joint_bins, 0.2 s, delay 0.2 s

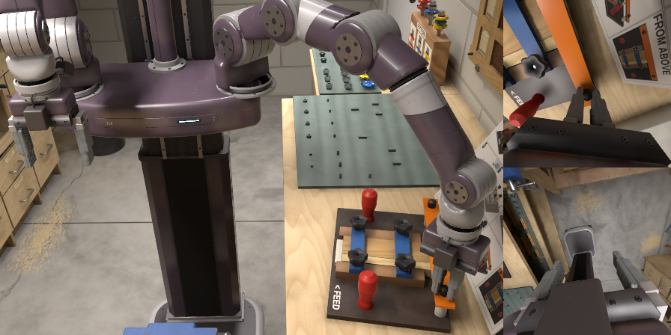R joints -11 -13 36 115 0 41 11, 322 -138 1162, 0 0 -100, 0 -100 0, 94. L joints 42 63 19 54 0 43 -83, 443 538 940, 0 0 -100, 65 76 0, 17. Torso joints 858. Base. Camera 1102 232 1630, -84 -3 -54, -1 100 -4

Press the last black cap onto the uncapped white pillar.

128 128 128 128 128 128 128 255 128 129 128 127 128 128 128 86 128 128 128 128
